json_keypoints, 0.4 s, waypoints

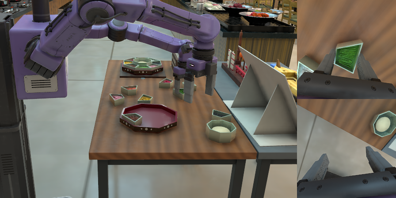R 550 -350 1028, 0 0 -100, 86 50 0, 94. L 674 188 834, 0 0 -100, -95 -30 0, 54. Base. Camera 175 -1286 1413, 20 90 -38, 98 -20 3
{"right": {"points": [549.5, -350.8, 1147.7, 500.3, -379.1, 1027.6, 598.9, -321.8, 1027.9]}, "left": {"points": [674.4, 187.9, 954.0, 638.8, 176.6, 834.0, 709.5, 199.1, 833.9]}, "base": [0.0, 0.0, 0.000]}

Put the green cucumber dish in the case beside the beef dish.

{"right": {"points": [549.4, -350.8, 1147.8, 500.2, -379.1, 1027.7, 598.8, -321.8, 1027.9]}, "left": {"points": [670.8, 183.5, 971.4, 642.5, 174.2, 851.5, 698.7, 192.6, 851.4]}}
